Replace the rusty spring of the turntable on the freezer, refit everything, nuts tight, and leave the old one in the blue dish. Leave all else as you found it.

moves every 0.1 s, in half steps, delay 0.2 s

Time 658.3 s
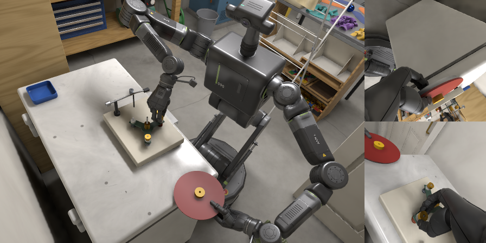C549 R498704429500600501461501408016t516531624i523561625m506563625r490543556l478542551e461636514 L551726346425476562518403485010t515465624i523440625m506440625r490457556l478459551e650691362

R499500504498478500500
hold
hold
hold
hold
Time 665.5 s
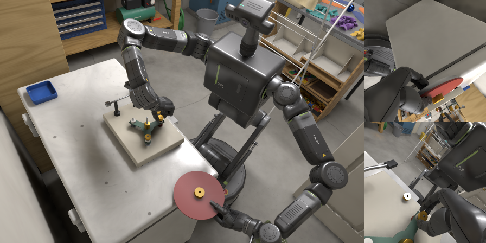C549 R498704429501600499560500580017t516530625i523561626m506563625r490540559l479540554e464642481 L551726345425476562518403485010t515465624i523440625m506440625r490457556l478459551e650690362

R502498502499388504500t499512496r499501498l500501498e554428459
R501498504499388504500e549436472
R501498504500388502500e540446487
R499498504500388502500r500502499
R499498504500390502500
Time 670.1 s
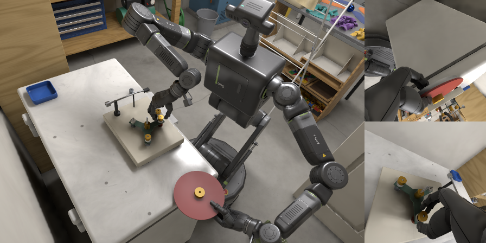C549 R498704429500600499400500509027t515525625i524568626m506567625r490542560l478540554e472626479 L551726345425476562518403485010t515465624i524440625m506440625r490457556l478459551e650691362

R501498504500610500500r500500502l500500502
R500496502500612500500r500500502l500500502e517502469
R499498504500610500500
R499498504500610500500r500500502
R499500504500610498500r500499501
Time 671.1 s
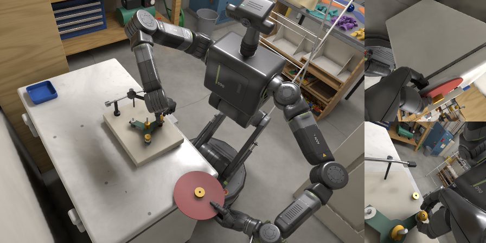C549 R498704429500600500548500588027t515526625i524568626m506568625r490540566l478540559e473629475 L551726345425476562518403485010t515465624i524440625m506440625r490457556l478459551e650690362

R501498504498610500500e459522583 Lm498526485
R501498504500610500500
R499498504500610498500e468522597
R499496504498610500500e477516601
R501498504498610500500e483518603 Lm498526484
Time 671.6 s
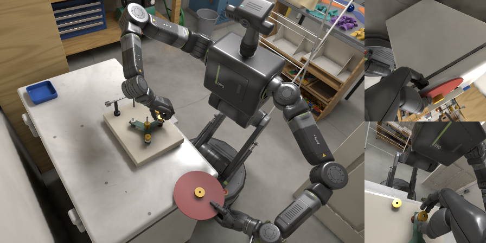C549 R498704429500600500598500518027t515526625i524568626m506568625r490540566l478540559e465631491 L551726346425476562518403485010t516465624i524440625m507440625r490457556l478459551e650691362

R501498504500610500500e495508595
R502498502500608500500
R502498502498588500500
R502494500498566500500
R502498502500556500500
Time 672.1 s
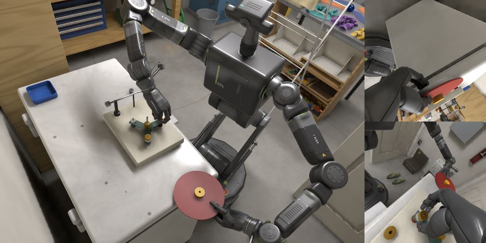C549 R498704430500600500571501429027t515526625i524568626m506568625r490540566l478540559e463632515 L551726346425476562518403485010t515465624i524440625m506440625r490457556l478459551e650691362

R500498502500552500500e535442500
R502498502500534500500
R502498502498514500500e506490499
hold
Li494530483
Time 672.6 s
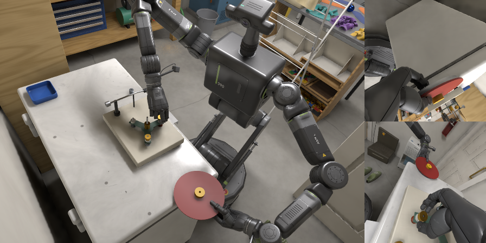C549 R498704429500600500536500407027t515526625i524568626m506568625r490540566l478540559e471619518 L551726345425476562518403485010t515465624i524440625m506440625r490457556l478459551e650691362

hold
hold
R500498502500492500500t500503500i500496500m500498500 Lm499526485
R499498504500480500500t500506500i500493500m500495500
R499498504500458500500i500493499
R499498504500434500500t500500499i500493499m500495500 Lm499525485
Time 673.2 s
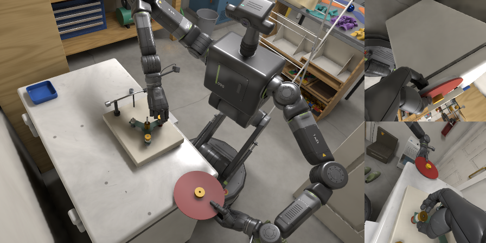C549 R498703429500600499537500407026t515527625i524567626m506567625r490540566l478540559e470620519 L551726345425476562519403485010t515465624i523440625m506440625r490457556l478459551e650690362

R500498502500412500500t500502499i500498499m500499500
R500498502500396500500t500507498i499496499m500498499r500500499
R499498504500388500500t500512497i499495498m500497498r500500497l501500498
R502498502500388500500t500514497i499493498m500495498e494522410
R502498502500388500500t500512497r500500497l501500497
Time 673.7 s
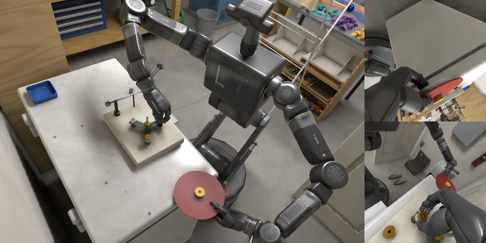C549 R498703429499600500585500447019t516529624i524562626m506563625r490540566l478540559e461637513 L551726346425476562518403485010t515465624i523440625m506440625r490457556l478459551e650690362

R502498502500390500500t500510497r500500497
R502498502500390500500t500512497r500500497l500500498e521500400
R502498502500390502500r500500497l500500498
R502498502500388502500r500500497l500500498
R501498504500388502500l500501498
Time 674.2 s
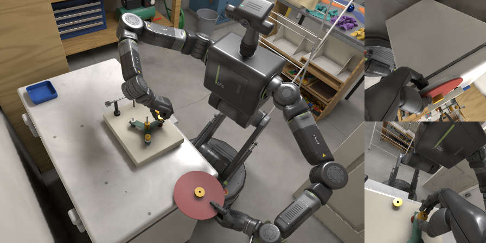C549 R498703429501600499591500541017t516530624i524561626m507563625r490540561l479540555e462642490 L551726345425476562518403485010t515465624i523440625m506440625r490457556l478459551e650690362

R502498502500390502500e539470437
R502498502500388502500r500501498l500501498e553434447
R501498504499388504500e554428459
R501498504499388504500e551432475
R499498504500390502500t499512497r499501499l500501499e538448488 Lm498526484
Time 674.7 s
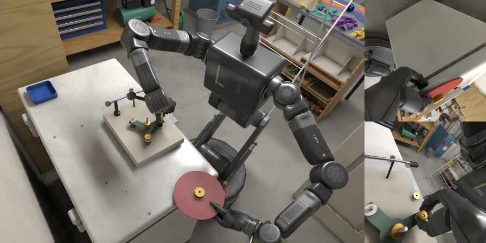C549 R498703429501600499516500599017t516531625i524562626m507563625r490540558l479541553e471636472 L551726345425476562518403485010t515465624i523440625m506440625r490457556l478459551e650690362

R499498504500388502500
R499500504500388502500
R499500504498390502500r500502499e493482529
R499498504498390502500
R499498504498388502500
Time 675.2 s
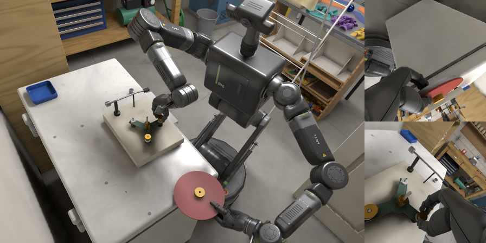C549 R498703429501600500425500567017t516531625i524562626m507563625r490541556l478542551e477625471 L551726345425476562518403485010t515465624i523440625m506440625r490457556l478459551e650690362

R499500504498388502500
R499500504500388500500
R499500504500390500500 Lt506455472
R499500504500390500500
R499500504498390500500
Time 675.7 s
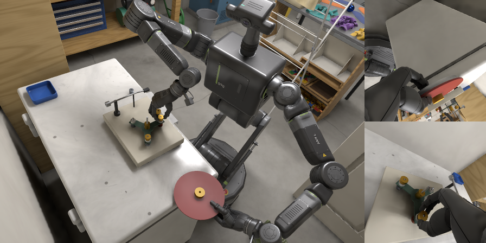C549 R498703429500600500407501464017t515531625i524561626m507563625r490543556l478542551e467627492 L551726345425476562518403485010t515465624i523440625m506440625r490457556l478459551e650690362

R499500504498390500500e474548623
R499500504498400500500
R499500504498412500500
R500500502498428500500
R500500502498460500500
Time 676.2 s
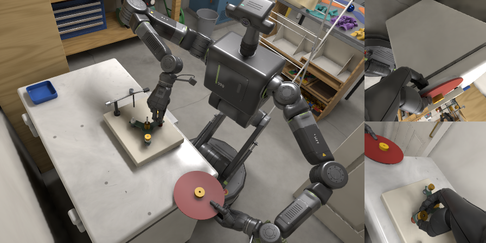C549 R498703430500600500466500406017t515531625i524561626m507563625r490543556l478542551e462636516 L551726346425476562518403485010t515465624i523440625m506440625r490457556l478459551e650690362

hold
hold
R500500502500500498500
hold
hold
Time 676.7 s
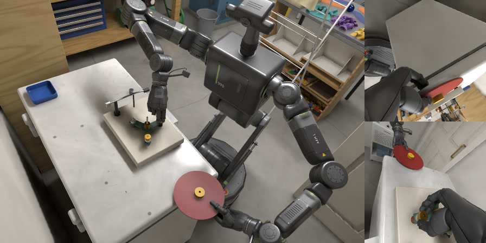C549 R498703430499600499498499400017t515531625i524561626m507563625r490543556l478542551e461640522 L551726346425476562518403485010t515465624i523440625m506440625r490457556l478459551e650690362

hold
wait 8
R500498502500508500500t500507498i499497499m500497499
R500498502500520500500t500501500i500499500m500499500
R500498502500544500500t500499500i500501500m500501500
R500498502500568500500t500499500i500502500m500502500
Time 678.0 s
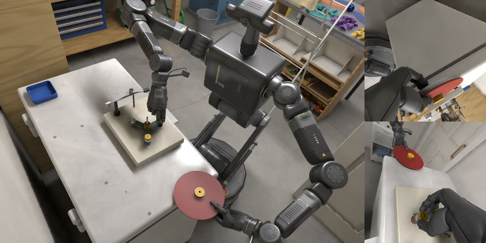C549 R498703430500600500495500400017t515530625i524562626m507563625r490543556l478542551e461640522 L551726346425476562518403485010t515465624i523440625m506440625r490457556l478459551e650690362

R500500502500590500500t500498500i500503500m500502500
R500498502500602500500t501497500i500503500m500503500
R502498502500610500500t501496500i500504500e529452373
R502496502500612500500i500502500
R502496502502612500500t500499500i500502500r500498502l500499502
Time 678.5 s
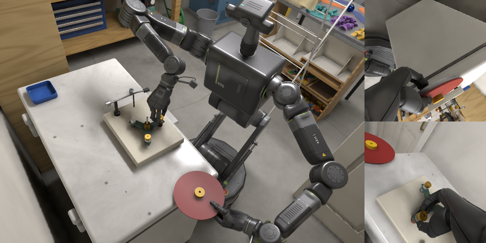C549 R498703429501600500438500421023t515527625i525565626m507566626r490543556l478542551e462634507 L551726346425476562518403485010t515465624i523440625m506440625r490457556l478459551e650690362

R501498504502610500500i499501500r500499503l500499503e544478395
R501500504502610500500t500501500r500498507l501498506e545482412
R499498504502612500500l500499504e547476429
R499498504500612500500r500499503l500500503e548472443
R500496502500610500500r500500502l500500502
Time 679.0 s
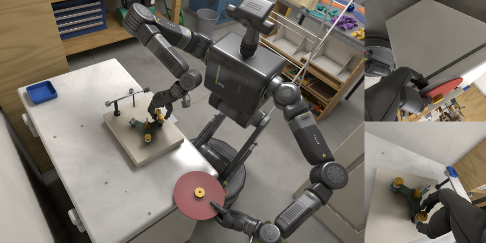C549 R498703429500600500400500508028t516525625i524568626m507568626r490541559l478541554e472626479 L551726345425476562518403485010t515465624i523440625m506440625r490457556l478459551e650691362

R502498502500610500500r500500502e515506469
R499500504500610500500
R499498504500610500500r500500502l501500501e498512491
R499498504500610500500r500500502
R502498502498608500500i500499500e476522517
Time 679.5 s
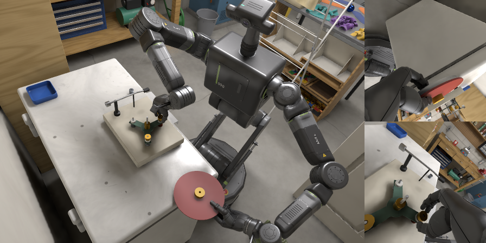C549 R498703429500600500453500588027t516526625i524568626m507568626r490540564l478540558e479624469 L551726345425476562518403485010t515465624i523440625m506440625r490457556l478459551e650690362

R501498504498608500500l500499501
R499498504500610498500
R499498504500610498500 Li495530484
R499498504500610500500
R501498504500610500500e461516581
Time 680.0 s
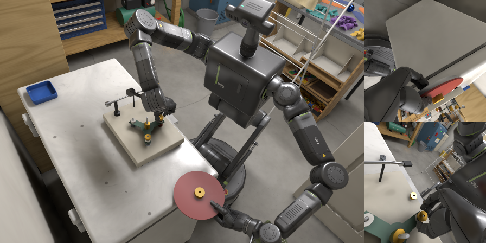C549 R498703429500600500548500588027t516526625i524567626m507568626r490540566l479539559e473629475 L551726345425476562518403485010t515465624i523440625m506440625r490457556l478459551e650690362

R501498504498610500500
R499498504498610500500e467520601
R499498504500608500500e475520601
R501498504500610500500e483520603
R501498504500612500500e494508597
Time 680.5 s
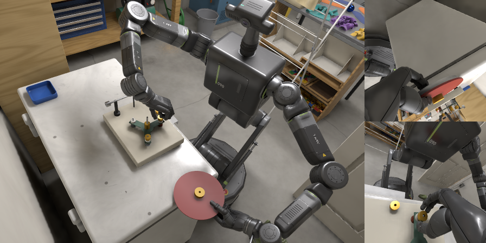C549 R498703429500600500600500508027t516526625i524567626m507568626r490540566l478539560e464631496 L551726345425476562518403485010t515465624i523440625m506440625r490457556l478459551e650690362

R502496502498608500500
R502496502498588500500
R502496502498568498500
R502498500500556500500
R500498502500552500500e537440498
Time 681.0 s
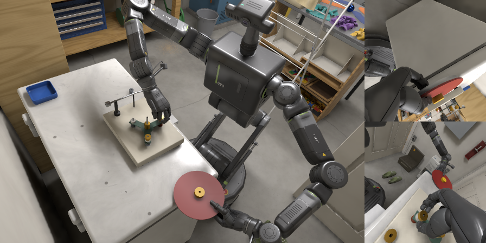C549 R498703430500600500562500422027t516526625i524567626m507568626r490540566l478539560e466627518 L551726346425476562518403485010t515465624i523440625m506440625r490457556l478459551e650690362

R500498502500534500500e523466499
hold
hold
hold
hold
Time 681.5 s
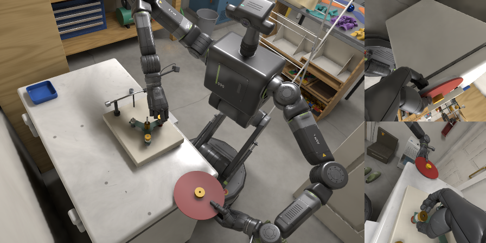C549 R498703429500600500536500407027t516526625i524567626m507568626r490540566l478539560e471619518 L551726345425476562518403485010t515465624i523440625m506440625r490457556l478459551e650691362

hold
R502498502500494500500t499503500i500497500m500498500
R502498502500482500500t499507500i500494500m500494500
R499498504500458500500i500494500
R499498504500434500500t500501500i500493500m500494500
R499498504500412500500t500504499i500498499m500498499
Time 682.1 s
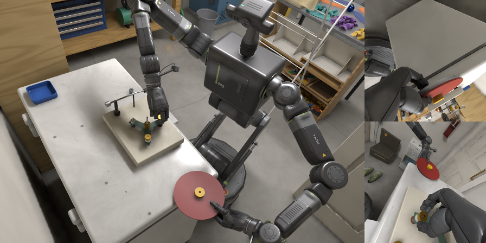C549 R498703429500600500544500410020t515529625i524563626m507564626r490540566l478539560e467626519 L551726345425476562518403485010t515465624i523440625m506440625r490457556l478459551e650691362

R499498504500396500500t500508497i499496498m499496498r500500499l500500499
R499500504498390500500t500513496i499494497m499495497r500500497l501500497
R502498502498390500500
R502498502500388500500t500512497i499493498m500494498r500500497l501501497e504510400
R502498502500388500500t500513497i499493498r500500497l501501497
